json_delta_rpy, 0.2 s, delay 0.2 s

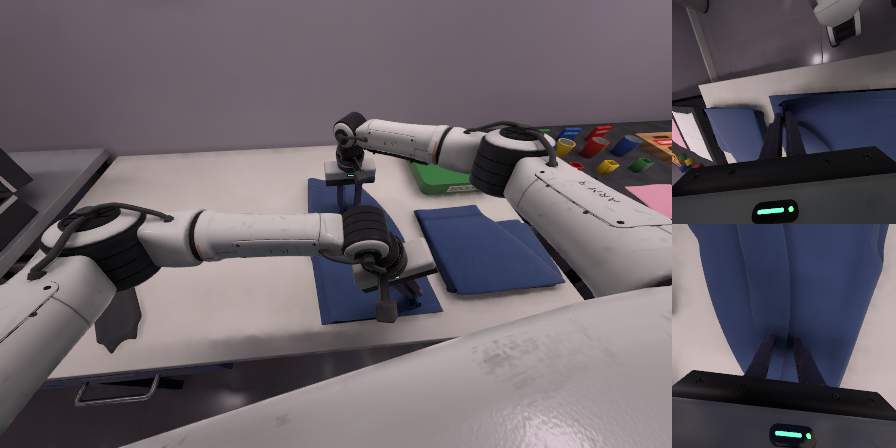R 586 -179 839, 0 -3 -100, 17 99 -3, 36. L 276 -227 895, -8 -49 -87, 15 85 -50, 7. Base. Head -15 52. Camera 142 -19 1360, 60 -16 -79, -26 -97 0

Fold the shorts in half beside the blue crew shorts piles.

{"right": {"position": {"x": -1.1, "y": -3.8, "z": -0.3}, "grip": 0.17}, "left": {"grip": 0.03}}
